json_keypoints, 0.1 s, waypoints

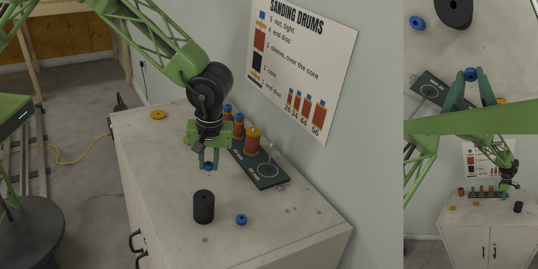R 959 -161 69, 0 0 -100, -100 -9 0, 25. Base. Camera 1049 -810 656, -13 80 -59, 98 17 1
{"arm": {"points": [958.3, -160.9, 188.9, 981.1, -158.7, 69.0, 936.5, -163.0, 68.8]}, "base": [0.0, 0.0, 0.000]}

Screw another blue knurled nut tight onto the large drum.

{"arm": {"points": [988.6, -114.7, 234.7, 1005.1, -108.3, 114.7, 972.6, -121.1, 114.6]}, "base": [0.0, -0.1, 0.000]}
